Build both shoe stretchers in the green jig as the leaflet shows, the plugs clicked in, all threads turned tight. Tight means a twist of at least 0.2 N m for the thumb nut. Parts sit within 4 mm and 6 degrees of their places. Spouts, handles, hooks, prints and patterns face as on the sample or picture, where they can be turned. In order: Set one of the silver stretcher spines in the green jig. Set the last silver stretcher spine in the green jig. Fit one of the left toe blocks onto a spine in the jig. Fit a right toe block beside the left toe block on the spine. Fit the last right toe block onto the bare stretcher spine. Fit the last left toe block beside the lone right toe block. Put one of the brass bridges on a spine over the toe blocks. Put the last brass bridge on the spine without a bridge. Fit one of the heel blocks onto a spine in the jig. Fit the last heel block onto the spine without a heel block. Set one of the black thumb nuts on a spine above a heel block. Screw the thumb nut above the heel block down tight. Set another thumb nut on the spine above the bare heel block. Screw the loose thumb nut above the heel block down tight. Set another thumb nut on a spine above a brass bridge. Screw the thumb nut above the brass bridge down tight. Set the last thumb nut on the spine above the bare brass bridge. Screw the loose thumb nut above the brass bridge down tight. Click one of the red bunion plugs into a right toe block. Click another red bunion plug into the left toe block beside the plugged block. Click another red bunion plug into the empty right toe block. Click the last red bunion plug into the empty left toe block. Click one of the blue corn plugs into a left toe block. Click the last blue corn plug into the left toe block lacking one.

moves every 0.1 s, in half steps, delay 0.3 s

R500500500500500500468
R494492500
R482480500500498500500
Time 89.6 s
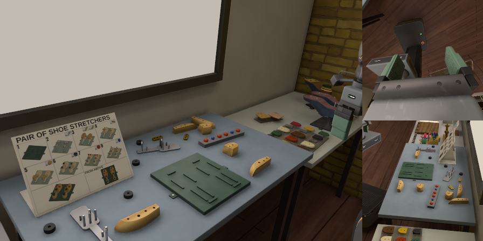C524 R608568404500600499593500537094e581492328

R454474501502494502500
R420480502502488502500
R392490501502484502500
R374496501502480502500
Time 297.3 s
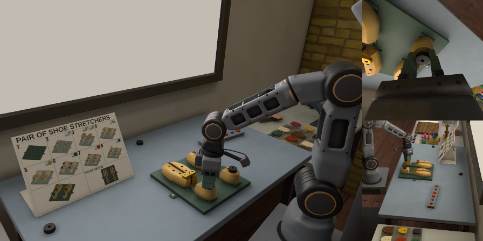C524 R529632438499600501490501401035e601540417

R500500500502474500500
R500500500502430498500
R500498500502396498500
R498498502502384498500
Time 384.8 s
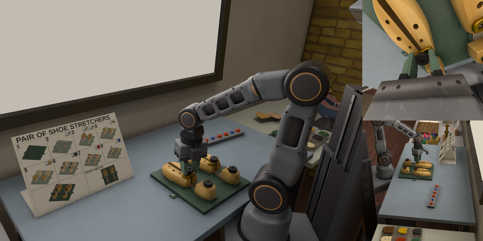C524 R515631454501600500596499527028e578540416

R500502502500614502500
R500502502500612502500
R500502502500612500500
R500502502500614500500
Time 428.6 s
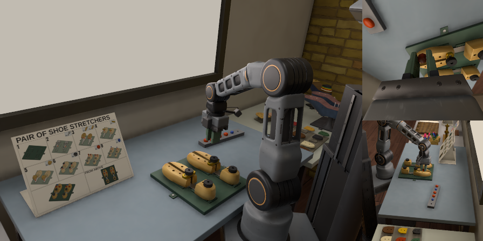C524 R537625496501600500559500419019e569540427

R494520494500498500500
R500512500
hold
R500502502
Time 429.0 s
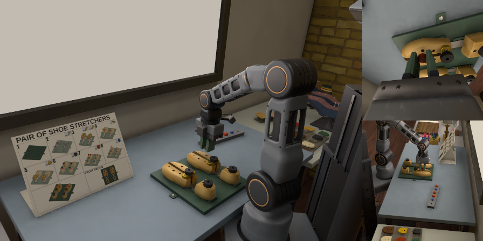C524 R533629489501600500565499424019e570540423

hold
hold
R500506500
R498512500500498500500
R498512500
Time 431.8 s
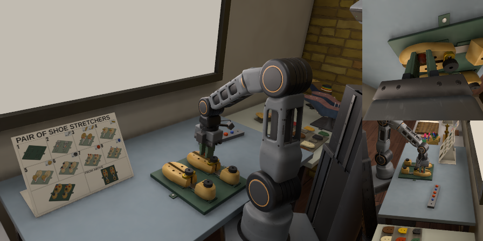C524 R533635489501600500565499424018e568540426

hold
R498502498500500500510
hold
hold
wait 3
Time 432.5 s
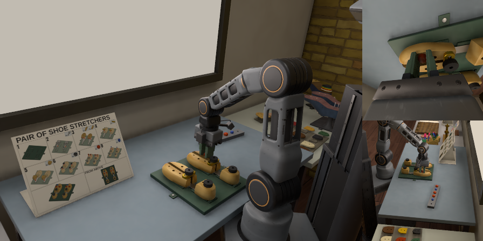C524 R532635489501600500565500424018e568540426

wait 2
R500486498
R502472500500502500513
R504460508
R509460520500502500500
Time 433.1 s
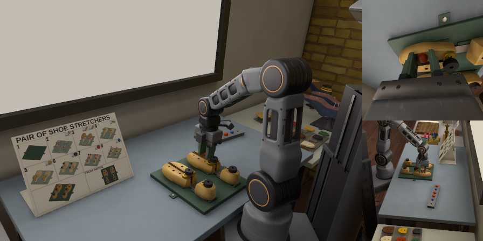C524 R532635489501600500565499424028e568540426

R521470549500506500500
R534490577500510500500
R547500603500510500500
R553502613500508500500
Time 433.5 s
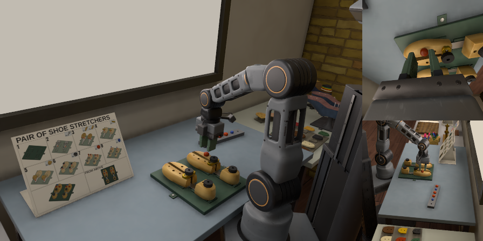C524 R534627491501600500564500423032e570540424

R557500622500508500500
R557502624
R557500624
R555502622
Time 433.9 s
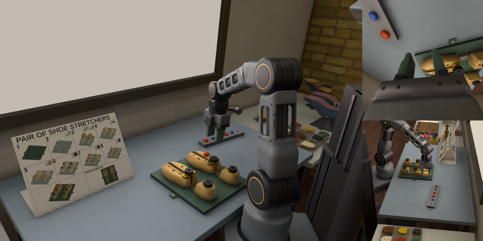C524 R543627512500600499559499419041e567542436

R553504615
R549510607502498498500
R534526577502496498500
R519542547
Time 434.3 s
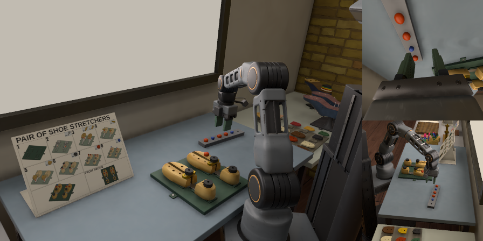C524 R555627537500600499558499418041e566549455

R509540522
R504528508
R500514500
R498506500500500500500
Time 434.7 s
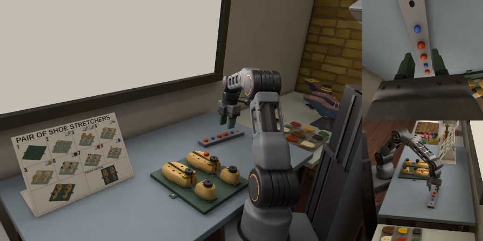C524 R561633551501600499559499419041e568558470

hold
hold
hold
R500506500
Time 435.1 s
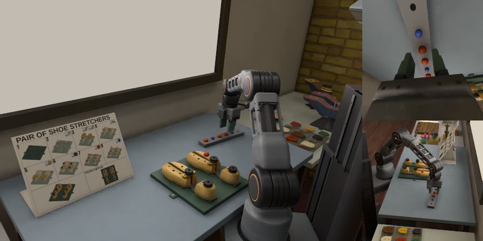C524 R561636552501600499559499419041e568560471

R500514500500500500490
R500530500
R500538500
R500532500
R500520500
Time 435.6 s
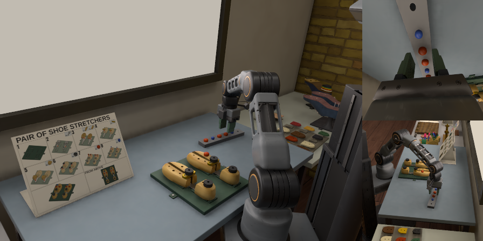C524 R561638552501600499559499419041e568560472

hold
hold
R500500500
R500500500500500500478
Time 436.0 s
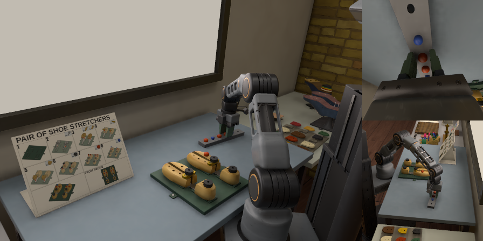C524 R561644552501600499559499419031e568561473

hold
hold
hold
hold
hold
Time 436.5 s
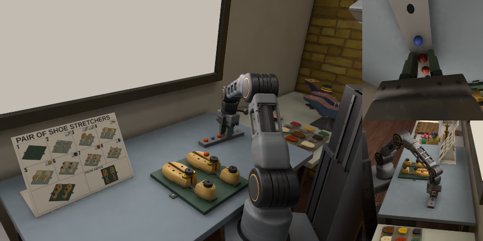C524 R561644552501600499559499419022e568562473

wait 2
R500488500
R498472500
R496444496
R492422486
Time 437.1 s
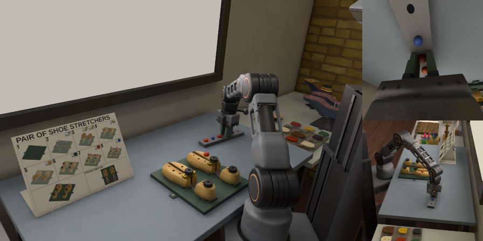C524 R561644552501600499559499419018e568562473

R481422461500502500500
R466440435
R452466409
R445488394
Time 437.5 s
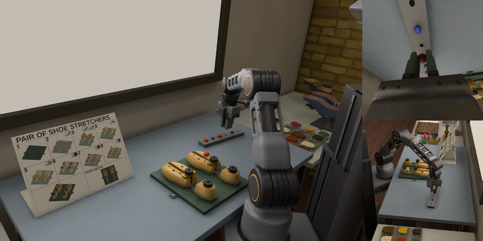C524 R560631550501600500559499419018e568558470

R441500386
R441500384
R441500384500496502500
R439502384500492502500
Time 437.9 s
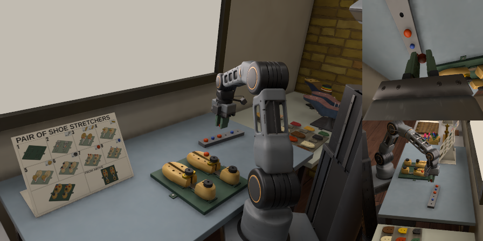C524 R550625531501600500558499419018e566548454

R441502384498490500500
R441500384498488500500
R443500390498486500500
R447502401498484500500
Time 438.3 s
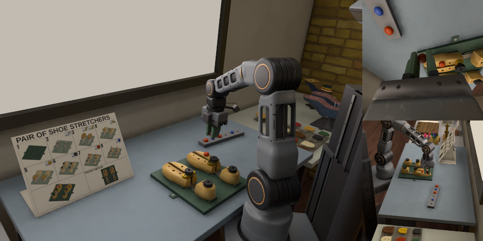C524 R538625507501600501561500421018e566542436

R460514427498486500500
R475524453498492502500
R489528480498496502500
R496524492
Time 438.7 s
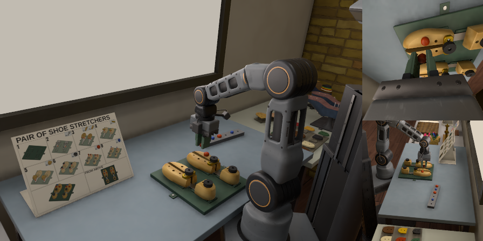C524 R527625486501600500569499428018e570540423

R498514500
hold
hold
R500500500
